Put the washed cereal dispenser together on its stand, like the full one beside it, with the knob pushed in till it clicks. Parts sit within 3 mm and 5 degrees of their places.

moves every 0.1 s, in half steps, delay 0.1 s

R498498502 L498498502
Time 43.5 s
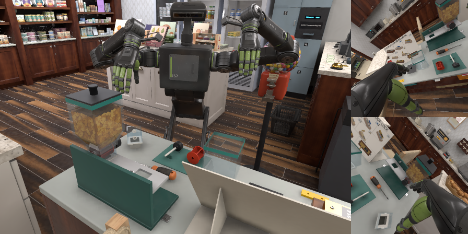C524 R462565465500600500480500402096t515488623i521606624m504606625r487607622l472604602e415554532 L569552479500600500521500598096t515512623i521394624m504394625r487393622l472396602e635541529

R490498512
R476498526
R458496541
R445496553
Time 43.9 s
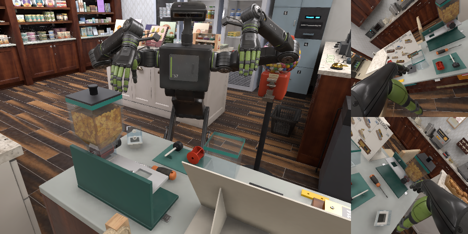C524 R459566468500600500480500402096t515488623i521606624m504606625r487607622l472604602e413554534 L569552479500600501521499598096t515512623i521394624m504394625r487393622l472396602e635541529

R440496558
R440498560
R445498553
R456498543
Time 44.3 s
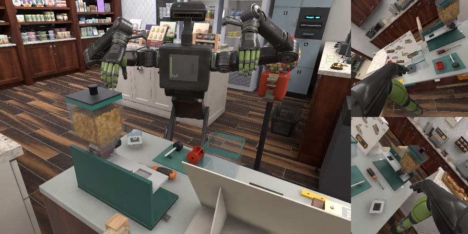C524 R446565481500600500479500402096t515488623i521606624m504606625r487607622l472604602e402556545 L569552479500600500521500598096t515512623i521394624m504394625r487393622l472396602e635541529

R474496528
R490498512 L500498502
R499498504
hold
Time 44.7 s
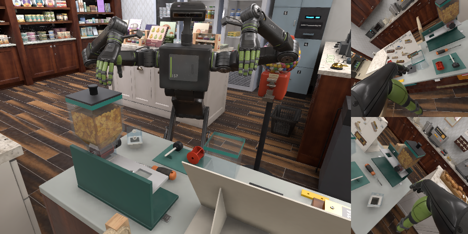C524 R441565485500600500480500402096t515488623i521606624m504606625r487607622l472604602e397557552 L569552479500600500521500598096t515512623i521394624m504394625r487393622l472396602e635541529

hold
hold
hold
R499496504
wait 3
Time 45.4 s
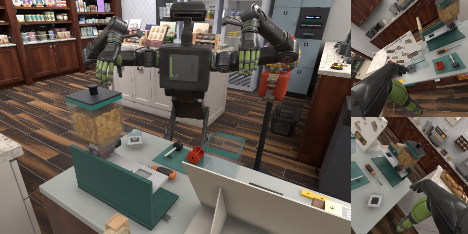C524 R441565485500600501480501402096t515488623i521606624m504606625r487607622l472604602e397557552 L569552479500600500521500598096t515512623i521394624m504394625r487393622l472396602e635541529

B502503497
B509509490
B517518480
B526527471
